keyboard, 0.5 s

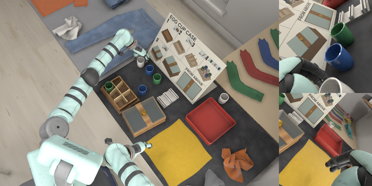R -9 1030 219, 0 100 0, 89 0 46, 81, tips 13 -10 103, 18 89 104, 3 90 105. L 4 1172 777, 0 100 0, -98 0 21, 42, tips 13 -11 105, 18 -66 106, 3 -64 105. Base. Camera 1228, 0 90 43, 100 0 0

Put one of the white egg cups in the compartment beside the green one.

L> x18 thumb 1 -13 -2 index 0 6 -1 middle 0 2 0
